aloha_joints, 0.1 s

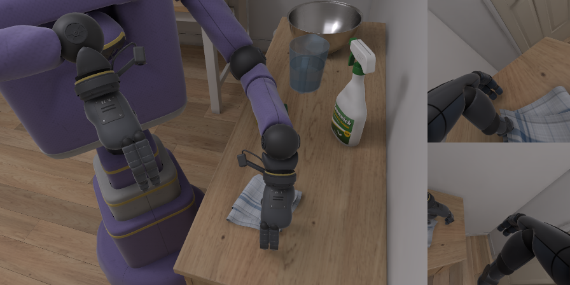R joints 101 14 -93 101 -120 86 -91, 504 0 1093, 0 0 -100, 100 0 0, 83, tips 17 -11 104, 26 92 107, 7 92 107. L joints 39 21 -31 71 42 -60 -16, 589 201 831, -1 3 -100, -82 57 2, 49, tips 16 -8 105, 26 -72 107, 7 -72 107. Torso joints 388. Camera 913 -23 1492, -67 25 -70, 44 89 -9
[0.689, 0.364, -0.549, 1.246, 0.731, -1.041, -0.287, 0.60, 0.016, -0.008, 0.105, 0.026, -0.072, 0.107, 0.007, -0.072, 0.107, 1.771, 0.249, -1.618, 1.764, -2.102, 1.503, -1.595, 1.00, 0.017, -0.011, 0.104, 0.026, 0.092, 0.107, 0.007, 0.092, 0.107, 0.388]

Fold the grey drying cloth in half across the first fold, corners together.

[0.689, 0.352, -0.550, 1.207, 0.733, -1.012, -0.302, 0.59, 0.016, -0.008, 0.105, 0.026, -0.073, 0.106, 0.007, -0.073, 0.106, 1.771, 0.249, -1.618, 1.764, -2.102, 1.503, -1.595, 1.00, 0.017, -0.011, 0.104, 0.026, 0.092, 0.107, 0.007, 0.092, 0.107, 0.388]
